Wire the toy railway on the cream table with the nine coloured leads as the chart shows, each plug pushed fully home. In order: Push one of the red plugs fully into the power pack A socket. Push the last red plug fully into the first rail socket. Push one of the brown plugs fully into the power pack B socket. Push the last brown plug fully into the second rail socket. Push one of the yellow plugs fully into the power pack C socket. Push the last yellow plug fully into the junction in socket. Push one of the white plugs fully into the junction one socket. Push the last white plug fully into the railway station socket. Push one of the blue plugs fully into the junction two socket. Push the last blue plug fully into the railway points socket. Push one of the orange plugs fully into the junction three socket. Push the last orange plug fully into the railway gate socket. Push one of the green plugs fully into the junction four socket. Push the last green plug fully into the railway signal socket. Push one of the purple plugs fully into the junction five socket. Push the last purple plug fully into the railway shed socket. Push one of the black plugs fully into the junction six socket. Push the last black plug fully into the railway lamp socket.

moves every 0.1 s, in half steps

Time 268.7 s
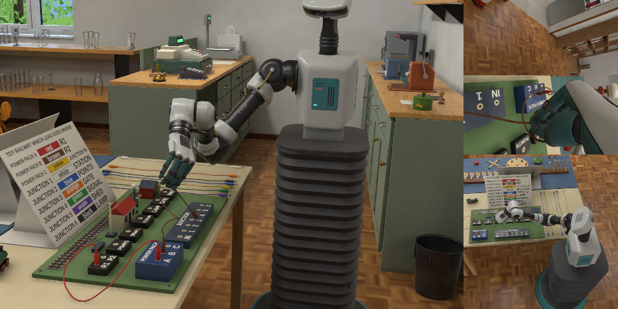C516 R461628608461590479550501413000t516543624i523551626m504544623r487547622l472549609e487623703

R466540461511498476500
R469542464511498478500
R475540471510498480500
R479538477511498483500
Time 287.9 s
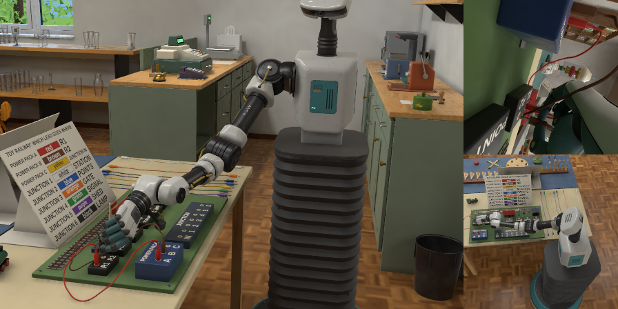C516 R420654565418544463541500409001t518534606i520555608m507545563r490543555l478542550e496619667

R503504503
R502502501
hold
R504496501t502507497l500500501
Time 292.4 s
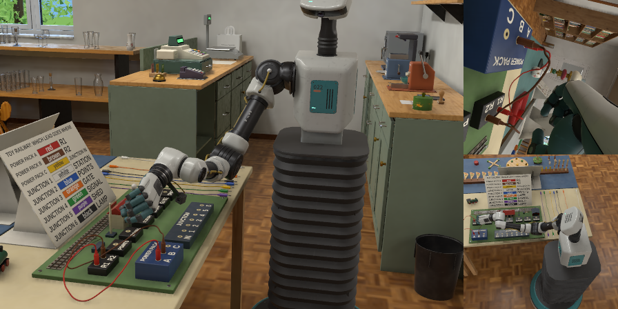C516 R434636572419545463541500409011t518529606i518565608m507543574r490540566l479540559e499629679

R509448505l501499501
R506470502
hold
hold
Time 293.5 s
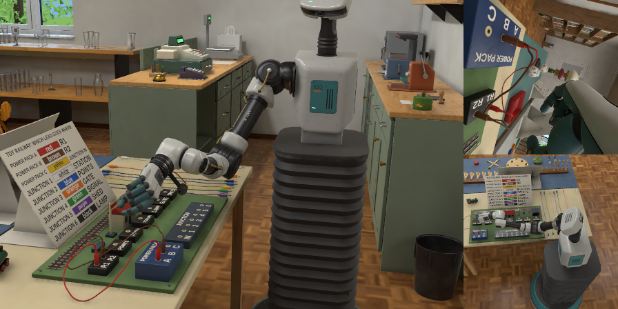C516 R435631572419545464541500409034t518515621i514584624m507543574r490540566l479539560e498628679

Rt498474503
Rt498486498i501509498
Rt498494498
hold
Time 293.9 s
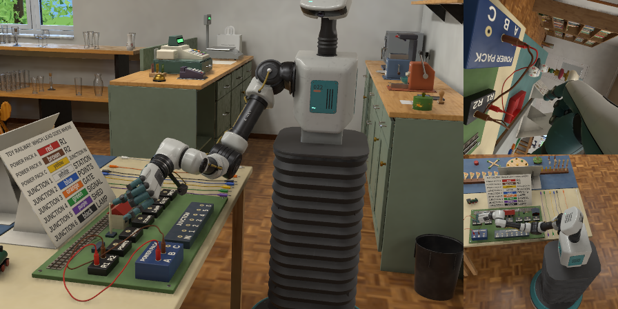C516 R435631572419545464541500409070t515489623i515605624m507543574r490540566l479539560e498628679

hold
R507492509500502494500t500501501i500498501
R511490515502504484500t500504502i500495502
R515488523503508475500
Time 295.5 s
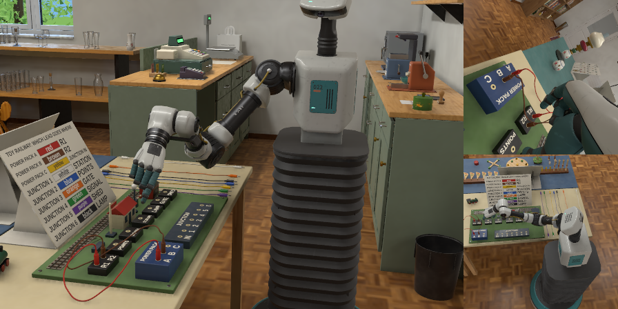C516 R447628591472595486509488401043t515507624i515587626m507544574r490540566l479539560e482621687

R513490528504510463500t500505500i500491500m499500500r499500500l501500500
R514490529504510463500t500503500i500493500r500500501
R516490530504512463500t499502500i499496500m500500501l500500501
R516492530506512462500
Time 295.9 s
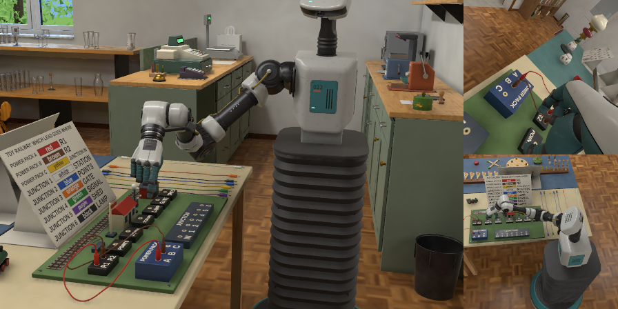C516 R450627597497599490498489401032t515514625i515577626m506543574r490540566l479539560e475616694

R514492529506512462500t500509500i500493500
R514492531504512463500t501506499i501492498r500500499
R516494532504512463500t501514497i502484496m500500497r500500497l500500497
R516494532503512465500t500504500i500496500m500500501r499500500l501500500
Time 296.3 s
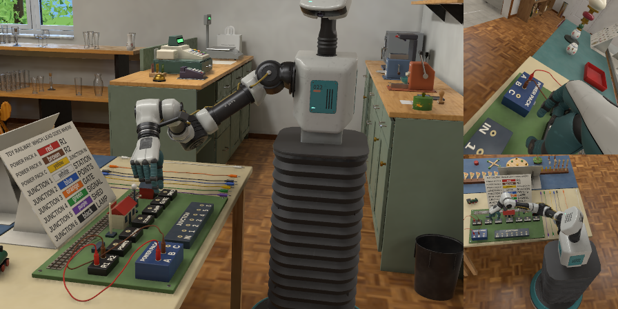C516 R454626603523597492488495401016t515523623i516566624m506543573r490540565l478539559e468610703

R515492527502510467500m500500501r500500501l500500501
R513494522501508475500t500499502i499503502
R509494516503506482500t500503500
R507496509502502490500t500506499i500493499l500500499
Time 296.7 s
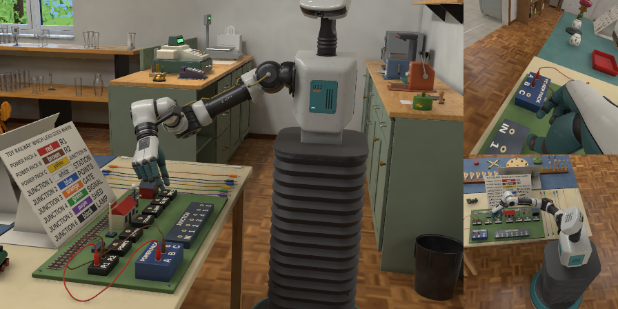C516 R457626607539592492481499402015t515525625i515566626m506543574r490540566l478539560e463603711

Rt500502500i500499500l501500500
hold
hold
hold
hold
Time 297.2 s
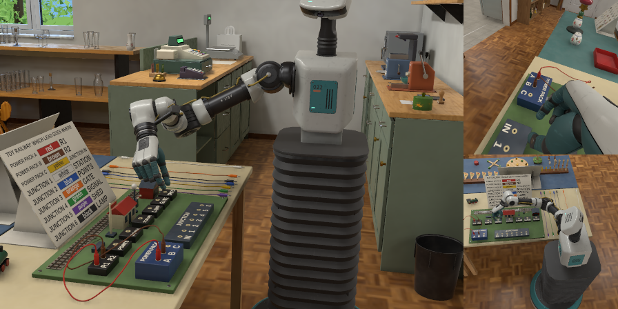C516 R457626608541591492481500402011t515528625i516565625m506543574r490540566l479539560e462603711

B498500500
B493500500
B484500500
B475500500
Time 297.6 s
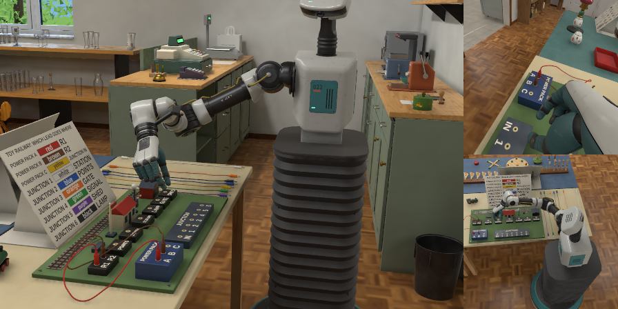C516 R458626610542591492481500402011t515528625i516565626m506543574r490540566l479539560e463602714

B466501500
B459501499
B451501499
B445500500
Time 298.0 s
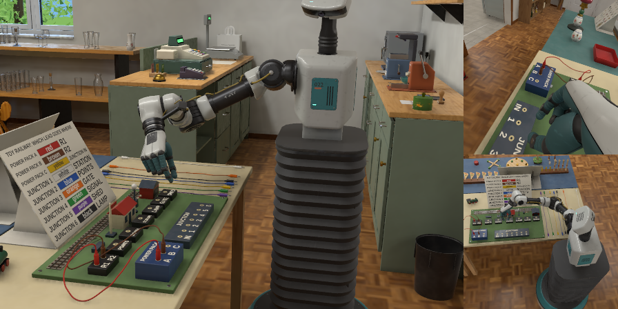C516 R461625627541591492481500402011t515528625i516565626m506543574r490540566l479539560e466602730

B439500500
B434501499
B430501499
B427501499
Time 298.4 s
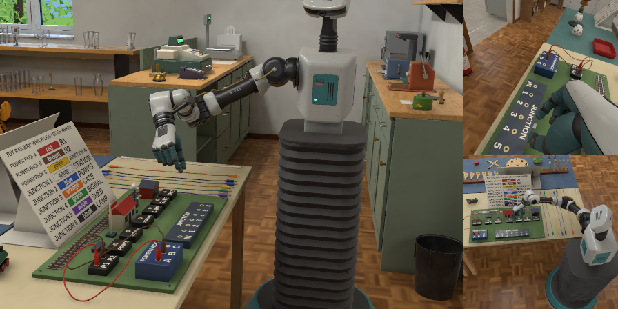C516 R466626653541591492481500402011t515528625i516565626m506543574r490540566l479539560e471602756

B426501499
B424501499
B424501500
R501496503 B426501500
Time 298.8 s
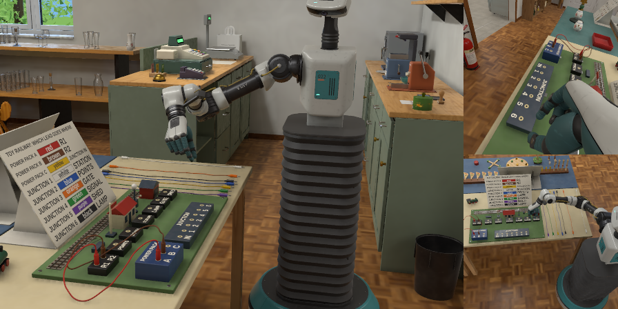C516 R472626683541591492481500402011t515528625i516565626m506543574r490540566l479539560e477603786

B428501499
B431500499
B436500499
B442501500
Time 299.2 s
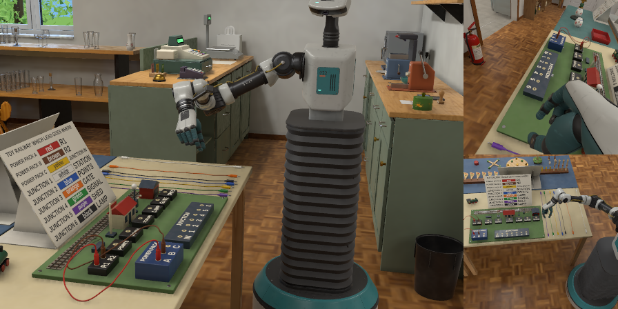C516 R477625708541591492481500402011t515528625i516565626m506543574r490540566l479539560e483603814

B448501500
B454501500
B462500499
B470500500
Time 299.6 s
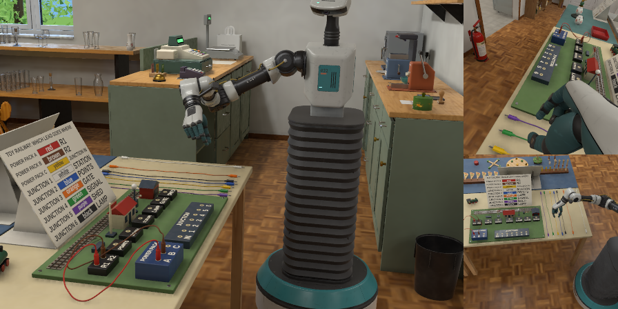C516 R481625730541591492480500402011t515528625i516565626m506543574r490540566l479539560e487603833

B479500500
B487501500
hold
hold
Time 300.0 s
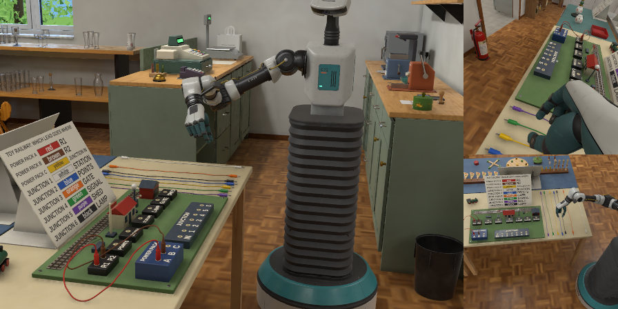C516 R483625736541591492480500402011t515528625i516565626m506543574r490540566l479539560e489603839

hold
hold
hold
hold
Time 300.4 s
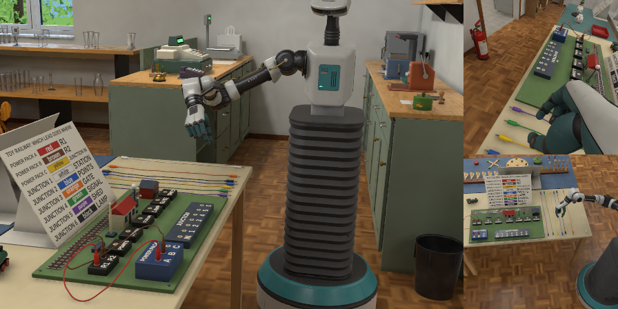C516 R482626736541591492480500402011t515528625i516565626m506543574r490540566l479539560e488603839

hold
hold
R511516498
R521536495
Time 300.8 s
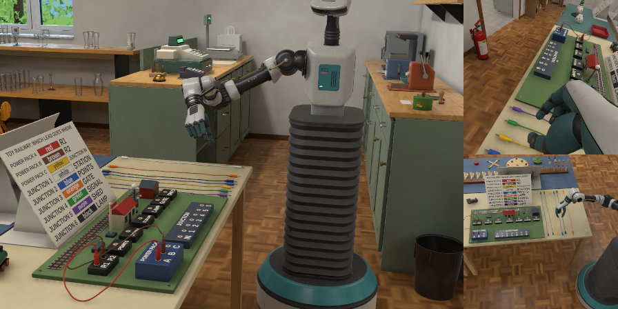C516 R483626736541591492480500402011t515528625i516565626m506543574r490540566l479539560e489603839

R531560491
R537572488
R544584487
R546588488
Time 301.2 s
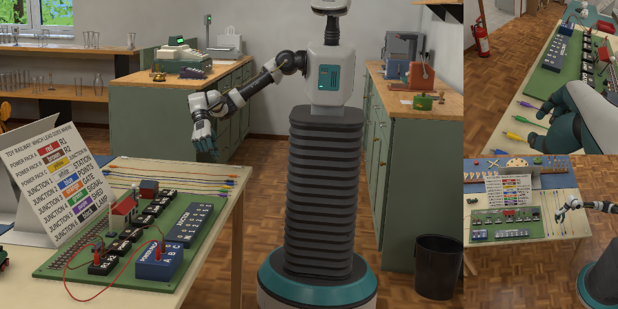C516 R490641733542591492480500402011t515528625i516565626m506543574r490540566l479539560e496615837

R544586487
R540584490
R531574493
R519562495
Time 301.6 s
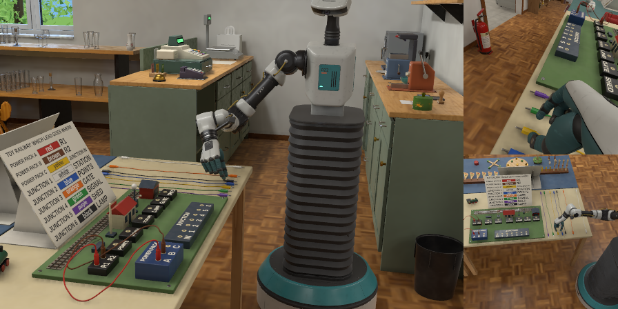C516 R497659731542591492480500402011t515528625i516565626m506543574r490540566l479539560e508627834

R510546497
R504532501
R501514503
hold
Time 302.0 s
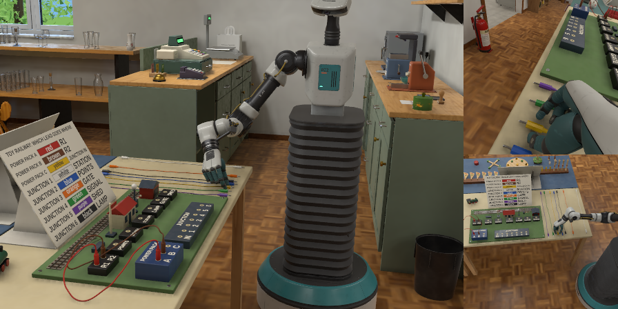C516 R498666730541591492480500402011t516528624i516565626m506543574r490540566l479539560e511630833

hold
Rt499505500i500495500
hold
Rt499505500i500494500
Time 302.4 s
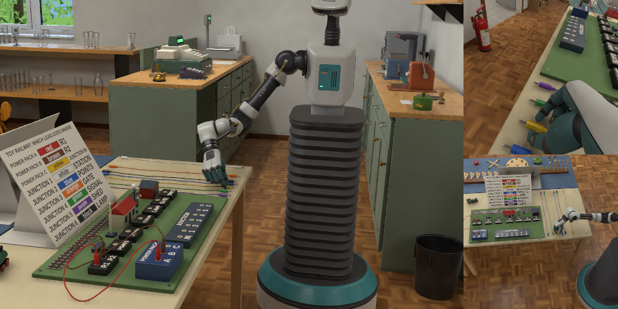C516 R498666731541591492480500402007t516530625i516561626m506543574r490540566l479539560e511630833

Rt499506500i501494500
R502500501500498500500t499506499i501494500
Rt499507499i501494500
R503498499500500500500i500496500
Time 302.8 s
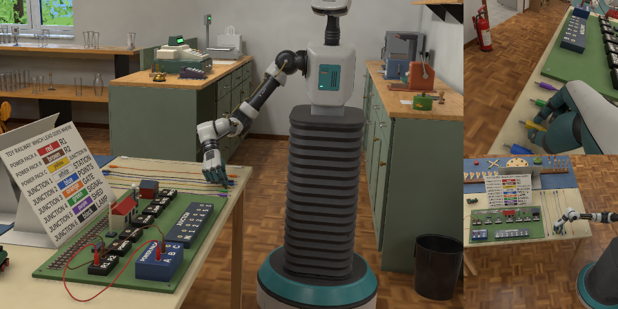C516 R498666731541591492481500402002t517533625i516556627m506543574r490540566l479539560e511629833

Rt499506498i501495498m500500499r500500499l500500499
Rt499509497i501491496m500500497r500500497l500500497
hold
Ri501493497m500500497r500500497l500500497
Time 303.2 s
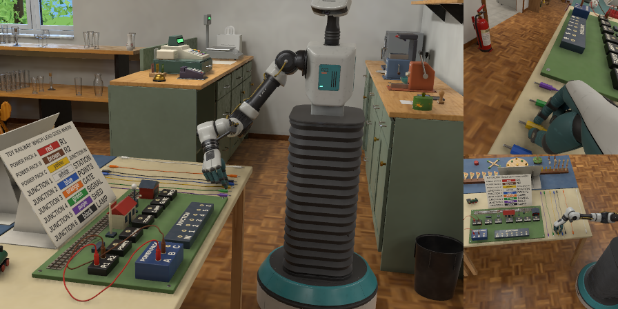C516 R498666730541591492481500402000t516534625i516555626m506543572r491540563l479539557e511630833

Rm500500497r500500497l500500498
Rm500500497l501501498
R506498500m500500497r500500497l501501498
R522496498
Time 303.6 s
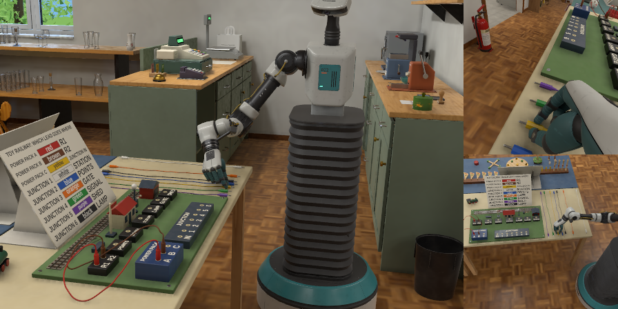C516 R499666730541591492481500402000t516534624i516556626m506544568r491540560l479540554e512630833

R543496495t500508498m500500497r499501498l500500498
R553496490
R549496491t501505499i501494498m500501498l500501499
R532496495i501495499m500501500r500501500l500500501
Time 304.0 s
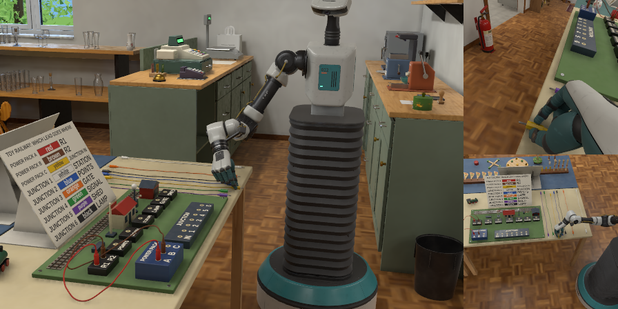C516 R508666728541591492481500402001t515534625i516556626m506544565r490541559l479541553e517634832

Rm500500501r500501501
Rm500499502
Rr500500501
hold
hold
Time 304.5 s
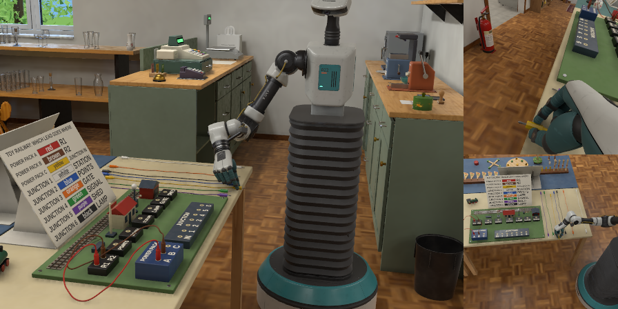C516 R509666728541591492481500402001t516534625i516556626m507544567r490541560l478540554e518634832

R502494501t500503499i500497499
Rt500501500i500500501
Rt500498500i500502500
R502494501t500496500i500504499
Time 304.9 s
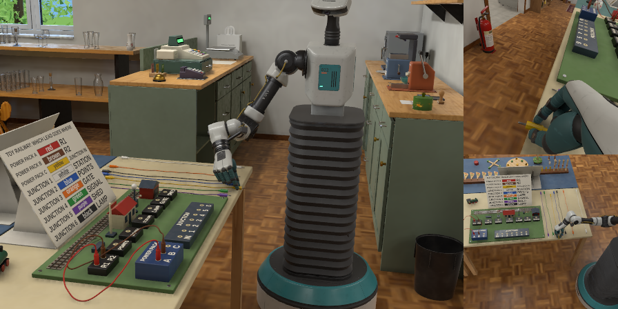C516 R509666728541591492481500402002t516533625i516557627m507544567r490541560l478540554e518634831

R502480501t500494500i499507499m500500502r500500501l500500501
R497462501t500498500i499504500r500500502l500500502
R482450497i499504500m500500502
R466444493t500500499m500500502r500500502l500500502
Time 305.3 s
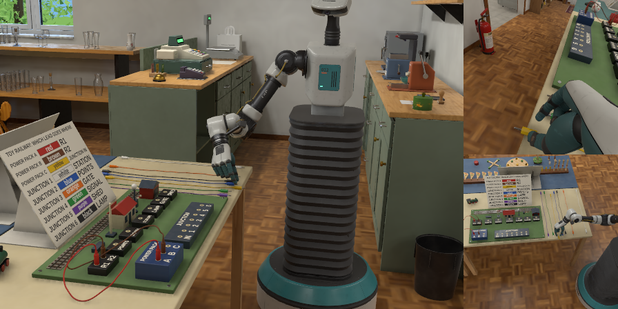C516 R506659728541591492481500402009t516530625i515563626m507544570r490541562l478540556e515632831

R454448491m500500502r500500502
R452458492i500502500m500500502r500500502l500500502
R460466493m500500502r500500502
R470472495m500500502r500500502
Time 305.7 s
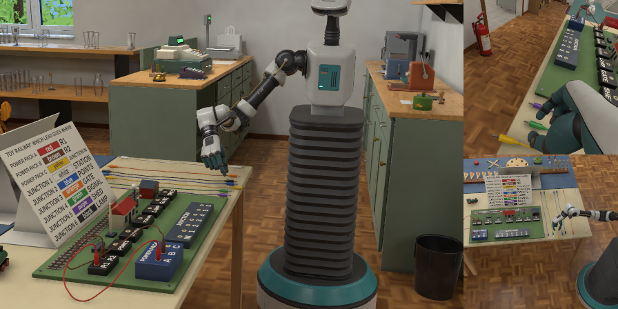C516 R497651726542591492481500402010t516529624i515565626m507544572r490541564l478540558e508626828

R485484499m500500502l501500501
Rr500499501
Rr500499501
Rl500499501
hold
Rt499495501i499506501
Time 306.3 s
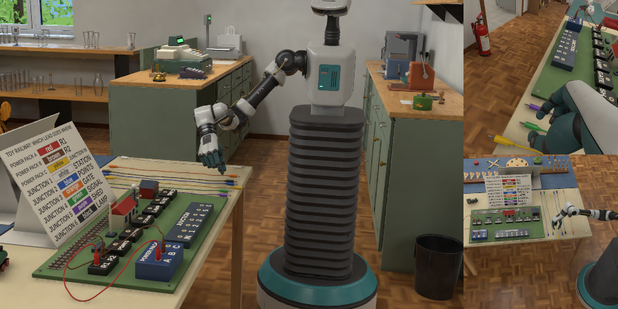C516 R495650726541591492481500402011t516529624i515565626m507543574r490540566l478539559e507625827

Rt499483503i499519502
Rt499471502i499532500
Rt500469499i500532497
Rt501475496i501521496
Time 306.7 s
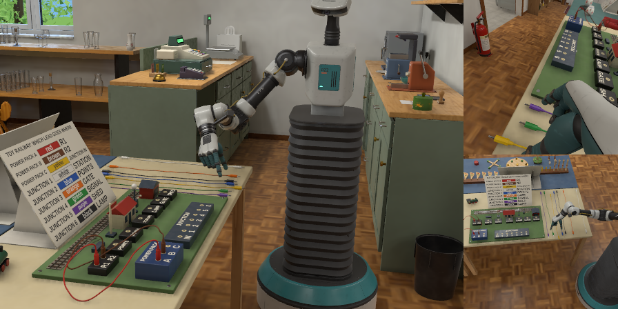C516 R495650726541591492481500402054t514502626i514597626m507544574r490540566l478539559e507625827

hold
hold
hold
R506498502t500501500i500499500
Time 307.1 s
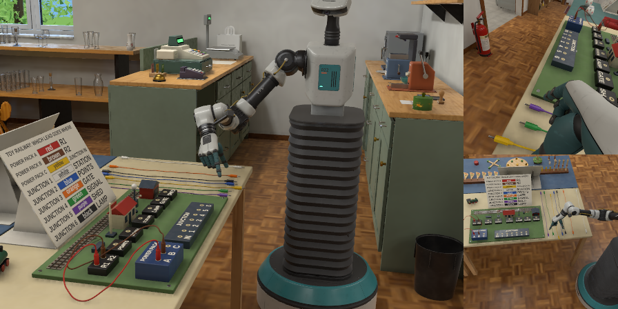C516 R495650726541591492481500402072t515488623i515605624m507544574r490540566l478539559e507625827

R507500503500498500500t500505501i500496501
R510504502i500496501
R512506502t500507501i500493501
R514508503500498500500t500507502i500492502
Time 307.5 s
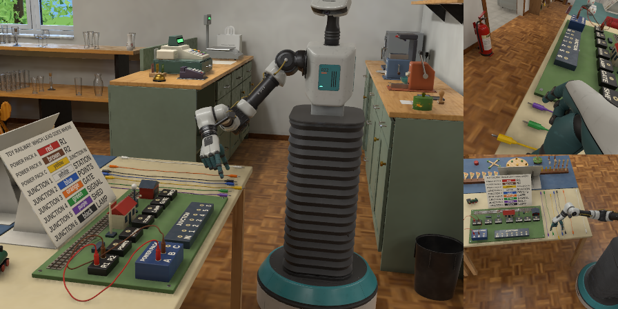C516 R497652726542591493482500402061t516495624i515598625m507544574r490540566l478539559e508625827

R516508504t500506500i500494500
R516508504i500496500
R514510503500498500500i500498499
R514510503t500504500i500496499
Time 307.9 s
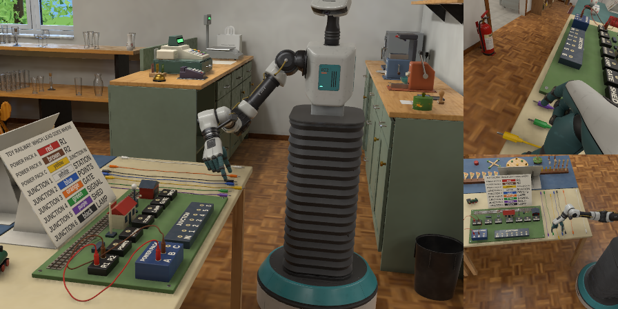C516 R500655727542591493483500401053t516500624i515592625m507544574r490540566l478539559e509627828

R514510503500498500500t500505498i500495497
R516508504t500506496i500494493
R516508504498498499500t499505493i499495492
R516508504t499504493i499496492
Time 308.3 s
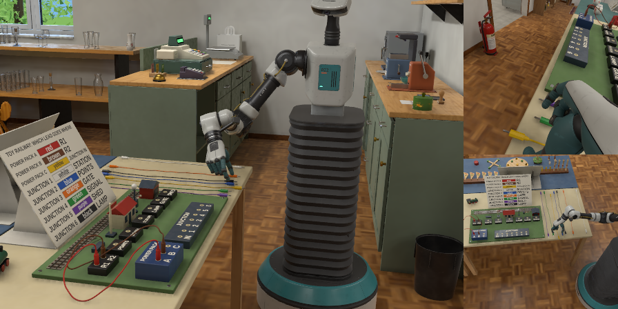C516 R502657727542590493484500401042t516507620i515585619m507544574r490540566l478539559e511629829

R513508505500498500500t499505492i500496493
R513508505t500506491i501496493
R514510503499496502500t501505492i501496494
R514510503t501505494i501496496
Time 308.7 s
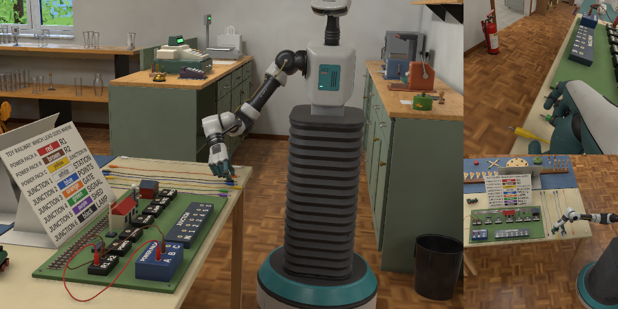C516 R505659728542590494486500401033t515514610i516579609m507544574r490540566l478539559e513630829

R514508503500498500500t502508497i501496498
R514508503t501505498i501496499
R516508504500498500500t501509499i501490500
R516510504t500503500i500495500
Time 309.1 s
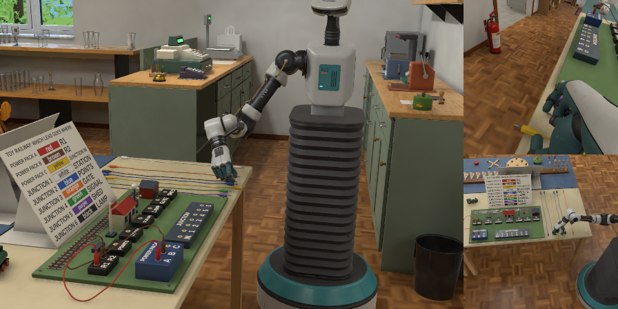C516 R507662728542591495487500401019t517523606i517570608m507544574r490540566l478539559e515632830

R514510503500498500500t500507500i500495500
R512520502500498500500t501506500i501495500
R509532504t500497499i501497499
R507536503t500499500i500497500
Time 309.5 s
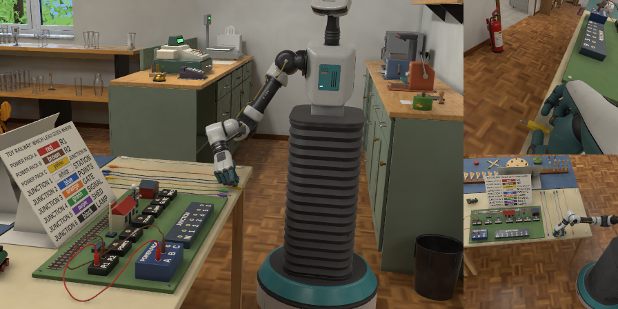C516 R509668729542590495488500401014t517526606i518566607m507544574r490540566l478539559e517633830

R504532501t500501500
R502518501
Rt500501500
Rt500502499i501497499m500500499r500500499l501500499
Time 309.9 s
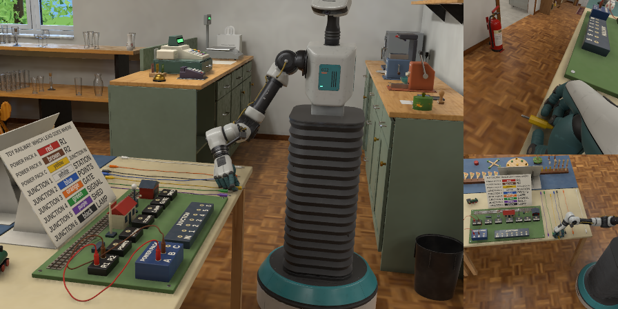C516 R509671729542590495488500401012t518528606i518565608m507544574r490540566l478539559e519634830

Rt500504499i501495498m500500497r500500497l501500497
Ri501495498
Ri500496499m500500497r500500497l501500497
Rt499503500i500497500m500500497r500500497l501500498
